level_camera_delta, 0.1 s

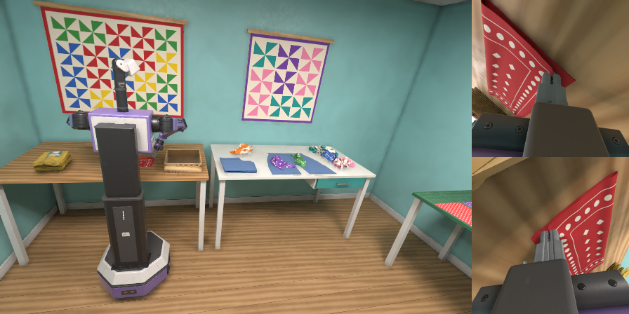R -652 851 1847, -30 84 -46, -4 -49 -87, 2. L -984 851 1806, 45 84 -30, -37 49 79, 2. Base. Camera 881, 4 39 92, 100 -9 0

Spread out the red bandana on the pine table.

R500501500500501500498 L500501501500499500498 B500500500
